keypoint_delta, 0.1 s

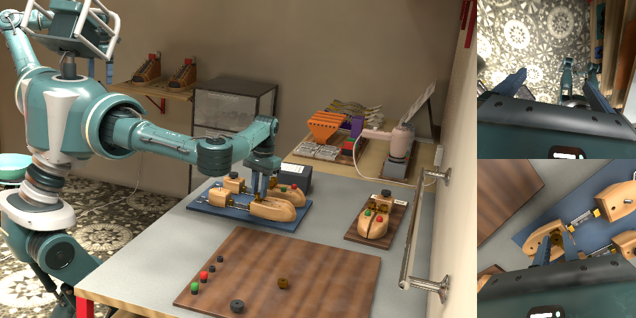R 109 637 1566, -1 100 -1, -74 0 67, 24. L -473 412 2006, 0 100 0, 70 0 -72, 110. Base. Camera 728, 2 32 95, 100 -7 0

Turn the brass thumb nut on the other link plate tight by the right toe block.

R500500500496500503505500498
